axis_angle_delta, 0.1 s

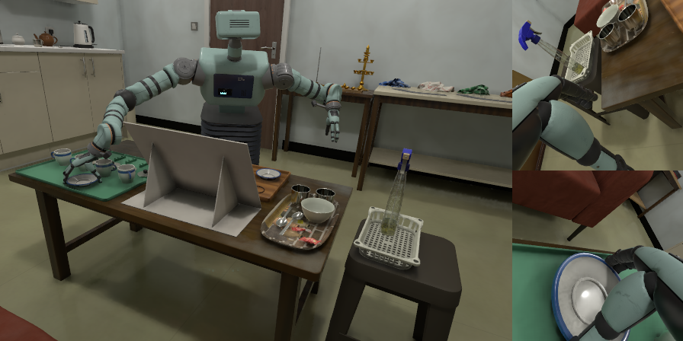R 641 -547 14, 1 -4 -100, 19 -98 4, 81, tips 13 -17 100, 17 95 101, 4 90 105. L 450 419 165, 0 0 -100, -100 0 0, 81, tips 13 11 103, 18 -89 104, 3 -89 105. Base. Camera 1735 -55 497, -93 11 -36, 10 99 6

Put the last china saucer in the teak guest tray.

right position: 0.0 0.0 0.6; thumb: -0.1 0.3 0.1; index: 0.0 -0.2 0.1; middle: 0.0 -0.4 0.1
left position: 0.0 0.0 0.0; rotation: 0.87 -0.49 -0.03 0.1; thumb: 0.0 -0.1 0.0; index: 0.0 0.1 0.0; middle: 0.0 0.0 0.0
base: 0.0 0.0 0.0
